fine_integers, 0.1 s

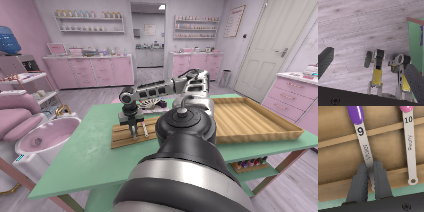R 290 -449 28, 0 0 -100, -85 -52 0, 11. L 440 260 354, 0 0 -100, 0 -100 0, 110. Base. Head -76 31. Camera 62 -87 430, 21 -83 -52, -97 -25 0
28991,-44933,2800,27387,-15319,29,1079,43972,26049,35412,31412,0,7,11000,0,0,0,-13206,5426

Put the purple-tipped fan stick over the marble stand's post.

28991,-44933,3501,27385,-15323,28,0,43971,26049,35413,31413,-1,6,11000,-19,0,-4,-13178,5420
